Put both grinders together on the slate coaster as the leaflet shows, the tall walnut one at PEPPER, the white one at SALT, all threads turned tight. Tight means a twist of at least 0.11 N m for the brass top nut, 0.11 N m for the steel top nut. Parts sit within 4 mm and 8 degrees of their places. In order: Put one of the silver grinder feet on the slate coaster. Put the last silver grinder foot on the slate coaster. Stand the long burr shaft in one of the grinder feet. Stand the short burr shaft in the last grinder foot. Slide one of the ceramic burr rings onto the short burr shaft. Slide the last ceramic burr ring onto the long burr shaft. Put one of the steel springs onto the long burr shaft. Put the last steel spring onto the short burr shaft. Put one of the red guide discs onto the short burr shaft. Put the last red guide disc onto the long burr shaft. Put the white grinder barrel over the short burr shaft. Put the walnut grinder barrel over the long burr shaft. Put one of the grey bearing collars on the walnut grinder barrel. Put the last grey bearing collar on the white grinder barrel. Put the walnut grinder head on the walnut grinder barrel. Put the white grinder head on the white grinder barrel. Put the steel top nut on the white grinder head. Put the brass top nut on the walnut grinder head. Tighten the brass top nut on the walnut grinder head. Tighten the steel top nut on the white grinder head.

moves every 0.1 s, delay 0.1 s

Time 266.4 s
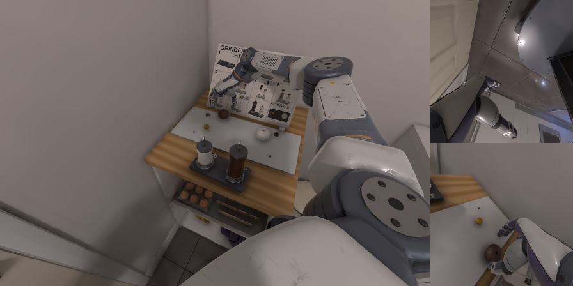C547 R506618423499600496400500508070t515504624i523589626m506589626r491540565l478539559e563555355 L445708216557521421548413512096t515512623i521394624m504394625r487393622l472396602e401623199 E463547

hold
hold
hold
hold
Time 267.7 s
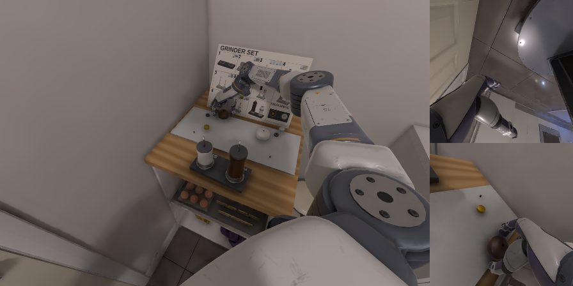C547 R507632427500600500400500508070t515504624i523589626m506589626r491540565l478539559e559563355 L445709216557521421548413512096t515512623i521394624m504394625r487393622l472396602e401623199 E463547

hold
Rt500506500i500497499m500495499
hold
Ri500496500m500495500
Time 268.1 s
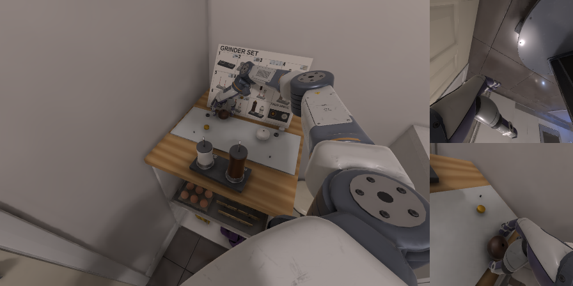C547 R507632427500600500400500508065t515507624i523587625m506587625r491540565l478539559e559563355 L445709216557521421548413512096t515512623i521394624m504394625r487393622l472396602e401623199 E463547

Rt500505500i500494500m500495500
Rt500505500m500495500
Ri500495500m500495500
Rt500504500i500495500m500495500
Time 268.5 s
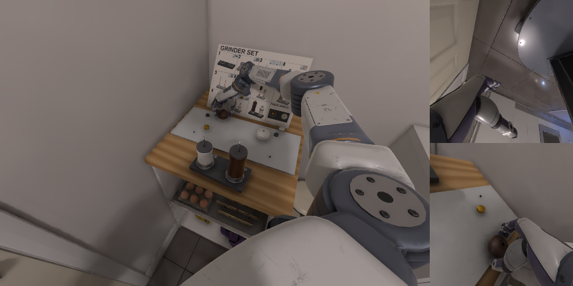C547 R507632427500600500400500508053t515513624i523581625m506581625r491540565l478539559e559562355 L445709216557521421548413512096t515512623i521394624m504394625r487393622l472396602e401623199 E463547

Rt500499500i500495500m500499500
Rt500503500i500499500
Rt500510499i500498500m500497499r500500499l501500499
Rt501518498i500495500m500493499r500500497l501500497
Rt501518497i499492499m500492498
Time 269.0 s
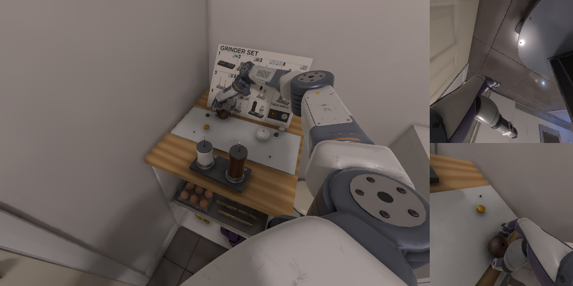C547 R507632427500600500400500508051t515513624i523579625m506579625r491540565l479539559e559562355 L445709216557521421548413512096t515512623i521394624m504394625r487393622l472396602e401623199 E463547

Rt501518497i499490498m500490498r500500497
Rr500500497l501500498
Ri499490499l501501498
Rr499500497l500501498
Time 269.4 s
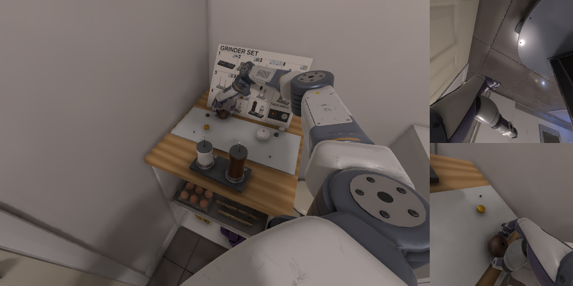C547 R507632427500600500400500508048t515515624i524579625m506578625r491540561l479539555e559563355 L445709216557521421548413512096t515512623i521394624m504394625r487393622l472396602e401623199 E463547

Rr499500497l500500498
R500497500l500500498
R500484498500499500500
R501469493500498500500r500501498l500501498e515480498
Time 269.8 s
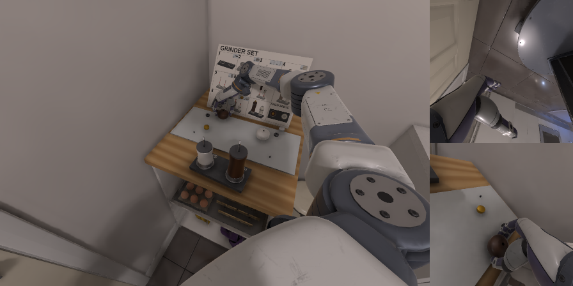C547 R507631427500600500400500508048t515515624i524579625m506578625r490540558l479540553e559562355 L445709216557521421548413512096t515512623i521394624m504394625r487393622l472396602e401623199 E463547

R502458481500494500500
R503455469500489500500
R503454463500487500500r500502499l500501499
R503455462500487500500
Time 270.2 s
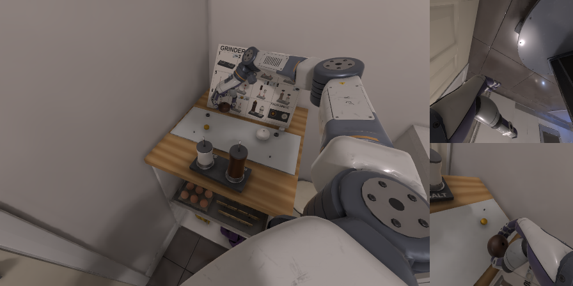C547 R508614418500600500400500497048t515515624i524579625m506578625r490541556l479541551e569554353 L445709216557521421548413512096t515512623i521394624m504394625r487393622l472396602e401623200 E463547

R503456461499486500500
R504458459499485500500e524486486
R504464454499484500500
R504471449499482500500
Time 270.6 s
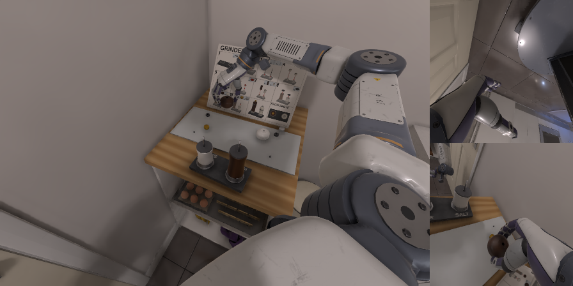C547 R510597402500600501403500478048t515515624i524579625m506578625r490542556l478541551e580547347 L445709216557521421548413512096t515512623i521394624m504394625r487393622l472396602e401623199 E463547

R505478446499481500500
R505482444499480500500
R505485444499480500500
R505485444499480500500
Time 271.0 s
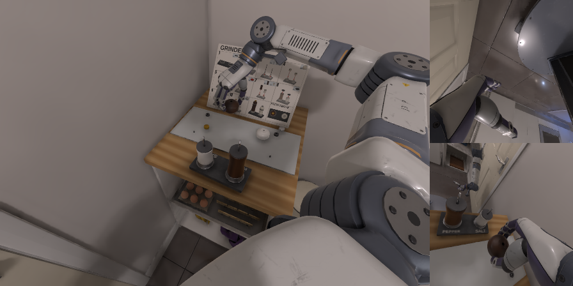C547 R512588380500600501412501453048t515515624i524579625m506578625r490542556l478541551e590547341 L445708216557521421548413512096t515512623i521394624m504394625r487393622l472396602e400623199 E463547

R505485443499480500500
R505484443499480500500
R505485443499480500500
R504487446498481500500
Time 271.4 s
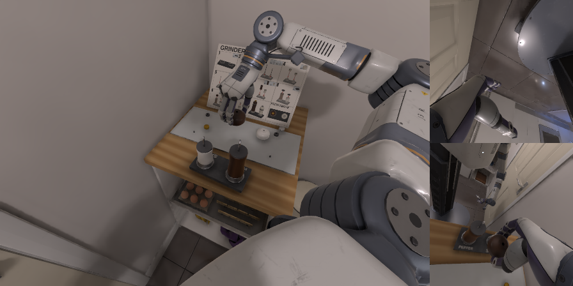C547 R514582357500600501428501431048t515515624i524579625m506578625r490542556l478541551e596549336 L445708216557521421548413512096t515512623i521394624m504394625r487393622l472396602e401623199 E463547

R503496457498484500500
R503505471499489500500
R502507485
hold
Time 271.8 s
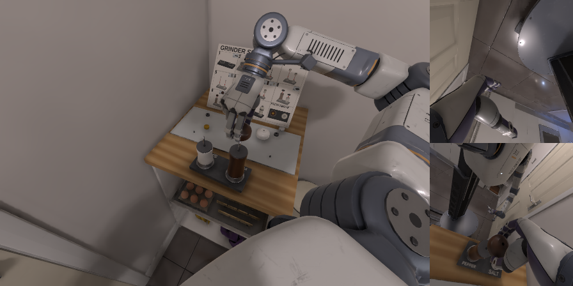C547 R515581341500600501443501418048t515515624i524579625m506578625r490542556l478541551e599550334 L445709216557521421548413512096t515512623i521394624m504394625r487393622l472396602e401623199 E463547

hold
R499500500
hold
hold
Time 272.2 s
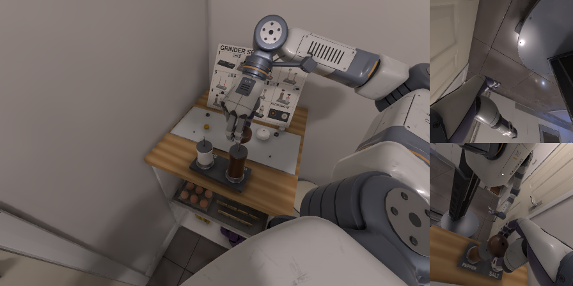C547 R515582341500600500443500418048t515515624i524579625m506578625r490542556l478541551e599550333 L445709216557521421548413512096t515512623i521394624m504394625r487393622l472396602e401623199 E463547

hold
R500501500
R500503499
R500505499
R500505500
R500504500
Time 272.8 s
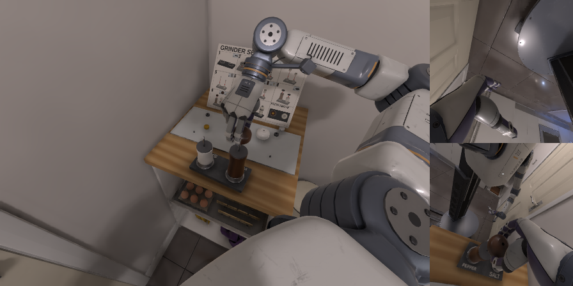C547 R515583340500600500443500418048t515515624i524579625m506578625r490542556l478541551e599550333 L445709216557521421548413512096t515512623i521394624m504394625r487393622l472396602e401623199 E463547

R500504500
R500505500
R500505500
R500503500
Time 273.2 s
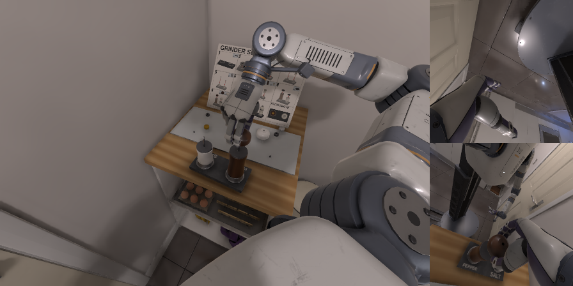C547 R515585340500600500443500418048t515515624i524579625m506578625r490542556l478541551e600551333 L445709216557521421548413512096t515512623i521394624m504394625r487393622l472396602e401623199 E463547

hold
hold
R500513500
R500524500
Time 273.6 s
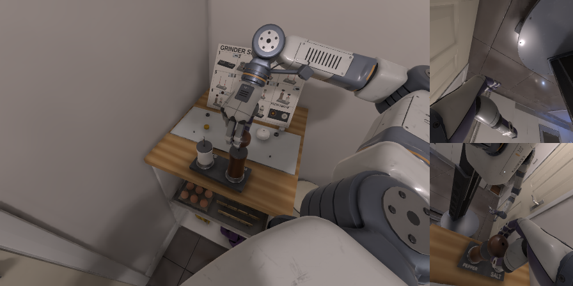C547 R515586340500600500443500418048t515515624i524579625m506578625r490542556l478541551e600551333 L445708216557521421548413512096t515512623i521394624m504394625r487393622l472396602e401623199 E463547

R501525500
R501517500
R500508500
hold
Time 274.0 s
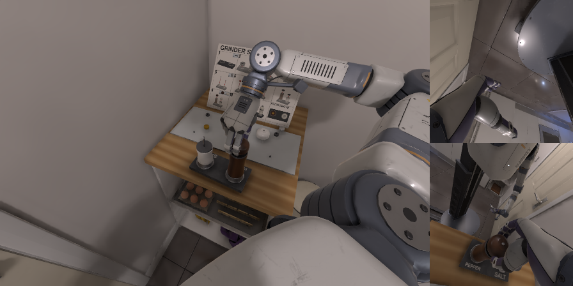C547 R515594340500600500443500418048t515515624i524579625m506578625r490542556l478541551e600552332 L445708216557521421548413512096t515512623i521394624m504394625r487393622l472396602e401623199 E463547

hold
R500500500
hold
Rt501509499i499495499m500495499
Rt501500500i500499500m500499500
Rt500498500i500502500m500502500
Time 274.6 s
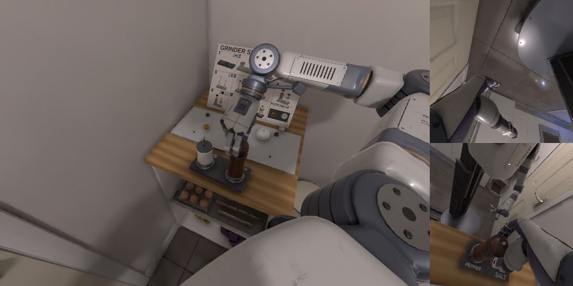C547 R515595340500600500443500418048t516515624i523579625m506578625r490542556l478541551e600552332 L445708216557521421548413512096t515512623i521394624m504394625r487393622l472396602e401623199 E463547

Rt500496500i500504500m500505500
Rt499490500i500511500m500511500r500499502l500499501
Ri500509500r500498506l501498505
Rt499494500m500506500r500499505l500499504
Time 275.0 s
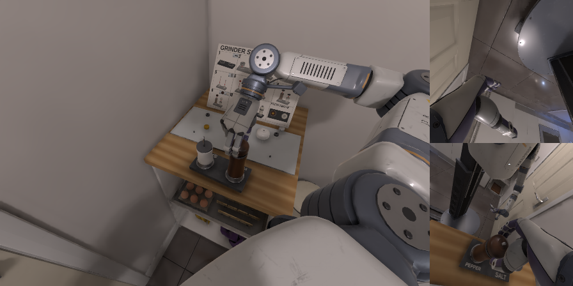C547 R515595340500600500443500418059t516510624i524584625m506584625r490542556l478541551e600552332 L445709216557521421548413512096t515512623i521394624m504394625r487393622l472396602e401623199 E463547

Ri500501500l500499503
R500493500r500500502l500499504
R500480500r500500502l501499504
R500471500r500500502
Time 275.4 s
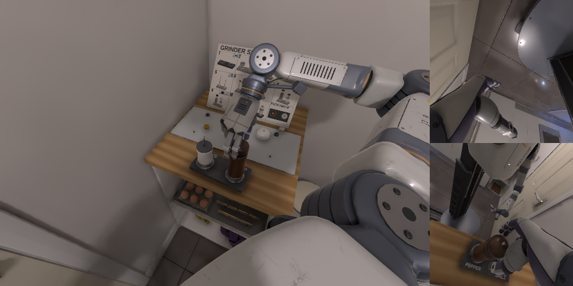C547 R515595340500600500443500418071t515504624i524590625m506590625r490541561l478540555e600552332 L445709216557521421548413512096t515512623i521394624m504394625r487393622l472396602e401623199 E463547

R500470499r500500502e496491503 Le500500501
R500477500r500500502l500500501
Rr500500502
R500498500
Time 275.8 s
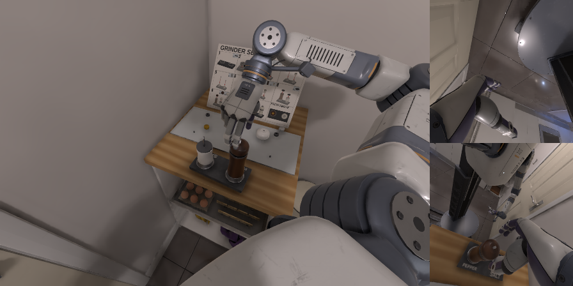C547 R515583340500600501443500418071t515504624i524589625m506590625r490541564l479539559e600549333 L445709216557521421548413512096t515512623i521394624m504394625r487393622l472396602e401623200 E463547

hold
hold
R509500514
R519501529
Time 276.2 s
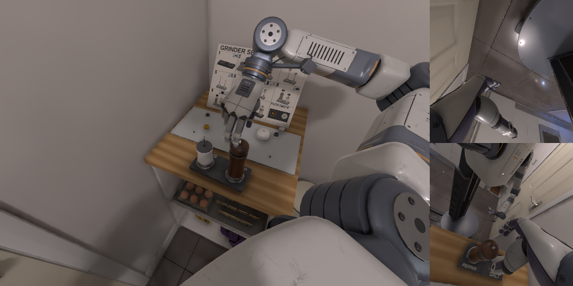C547 R515582340500600500443500418071t515504624i524589625m506590625r490541565l479539559e599549333 L445709216557521421548413512096t515512623i521394624m504394625r487393622l472396602e400623199 E463547

R527505541
R530510545
R530517547
R529523545
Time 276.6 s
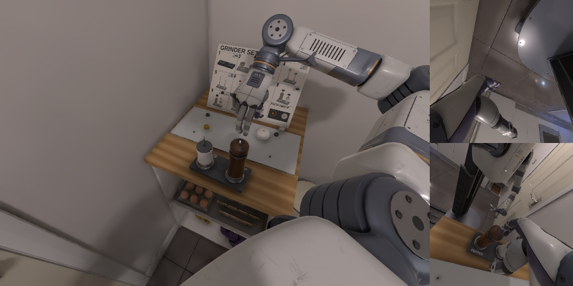C547 R523584352499600500443500418071t515504624i524589625m506590625r490541565l479539559e600551332 L445709216557521421548413512096t515512623i521394624m504394625r487393622l472396602e400623199 E463547

R527529542
R527533541
R525537539
R523540536
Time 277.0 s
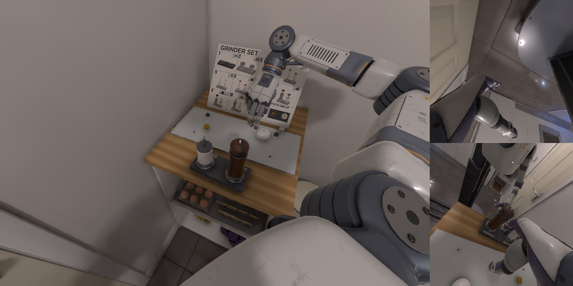C547 R536595372499600499443499418071t515504624i524589625m506590625r490541565l479539559e599551334 L445709216557521421548413512096t515512623i521394624m504394625r487393622l472396602e401623199 E463547

R522543534
R520543531501499499500e482502514
R517537526e482501514
R513529520e484501512
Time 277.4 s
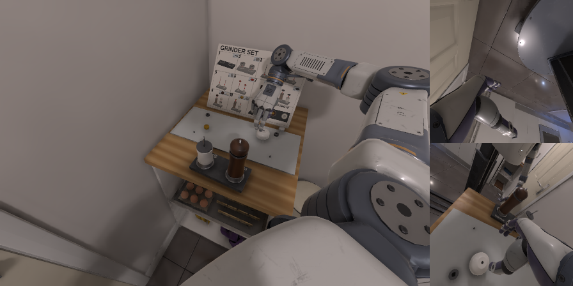C547 R545612386499600499443499418071t515504624i524589625m506590625r490541565l479539559e593552339 L445709216557521421548413512096t515512623i521394624m504394625r487393622l472396602e400623199 E463547

R507516511
R502506504
hold
hold
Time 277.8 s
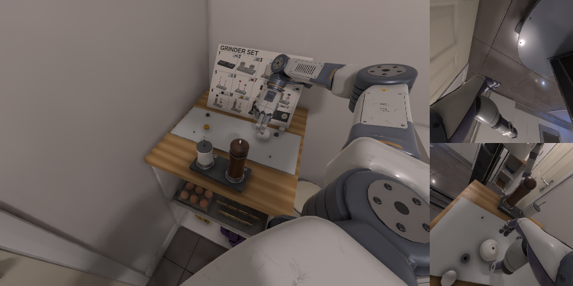C547 R549620392500600500444500417071t515504624i524589625m506590625r490541565l479539559e588553343 L445709216557521421548413512096t515512623i521394624m504394625r487393622l472396602e401623199 E463547

hold
hold
hold
R500512499
R500524499
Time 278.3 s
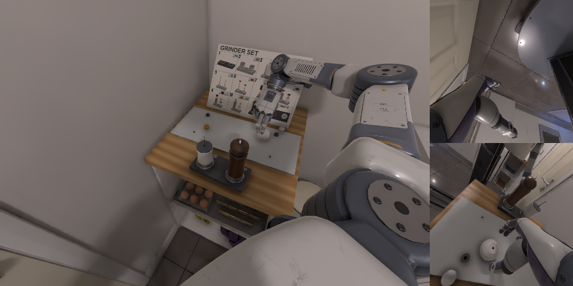C547 R549620392500600500444500417071t515504624i524589625m506590625r490541565l479539559e588553343 L445709216557521421548413512096t515512623i521394624m504394625r487393622l472396602e401623199 E463547

R501530500
R500526501
R500516500
hold
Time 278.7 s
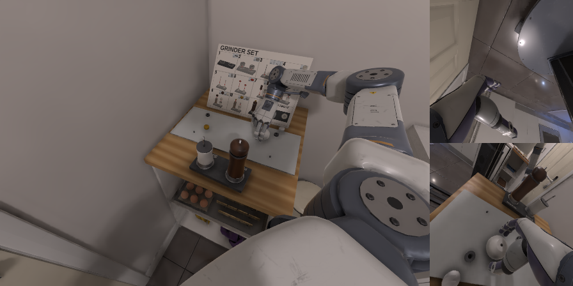C547 R549631392500600500444500417071t515504624i524589625m506590625r490541565l479539559e586556344 L445709216557521421548413512096t515512623i521394624m504394625r487393622l472396602e401623199 E463547

hold
hold
R500500500
Rt500505500i500495500m500495500
hold
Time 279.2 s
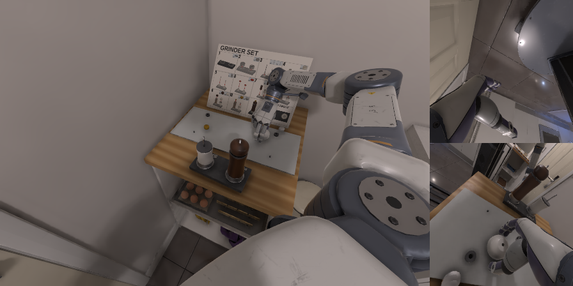C547 R549631392500600500444500417071t515504624i524589625m506590625r490541565l479539559e586556344 L445709216557521421548413512096t515512623i521394624m504394625r487393622l472396602e401623199 E463547

Rt500505500m500495500
Rt500505500i500495500m500495500
Rt500505500i500495500m500495500
Rt500505500i500495500m500495500
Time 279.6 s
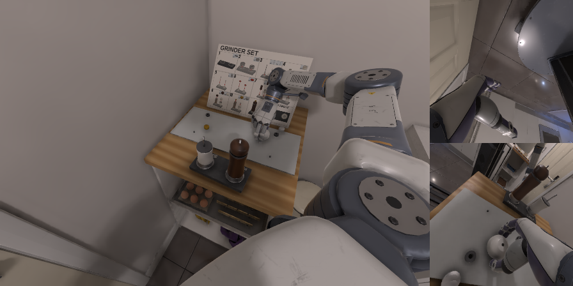C547 R549631392500600500444500417059t515509624i524584625m506584625r490541565l479539559e586556344 L445709216557521421548413512096t515512623i521394624m504394625r487393622l472396602e401623200 E463547

Rt500504500i500495500m500495500
Rt500504500i500495500m500495500
Rt500499500i500500499m500499500
Rt501507500i500498500m500498500
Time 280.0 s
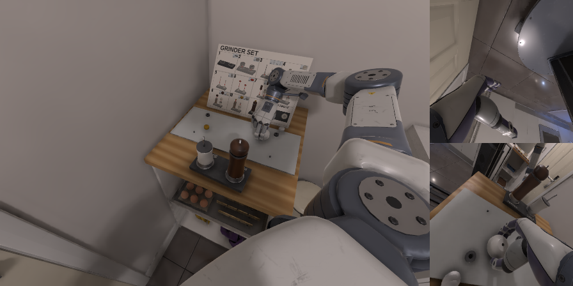C547 R549631392500600500444500417051t515512624i524578626m506578625r490541565l479539559e586556344 L445709216557521421548413512096t515512623i521394624m504394625r487393622l472396602e401623200 E463547

Rt501514499i499495500m500496499r500500497l501501498
Rt501519497i499492499m500493498
Ri499491499m500492498l501500497
Rt501518497i499489499m500490498r500500497l500500497
hold
